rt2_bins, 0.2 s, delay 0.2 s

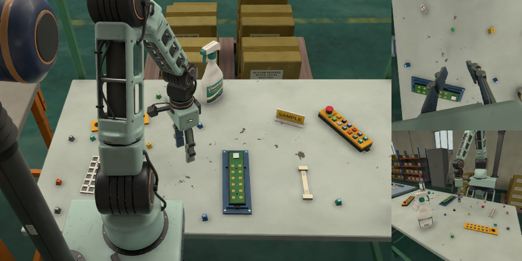R 368 -89 84, -5 0 -100, 88 48 -4, 59. Base. Camera -488 -180 1085, 68 4 -73, 3 -100 -3

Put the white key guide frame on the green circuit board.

0 123 167 128 131 130 162 146 128 128 128
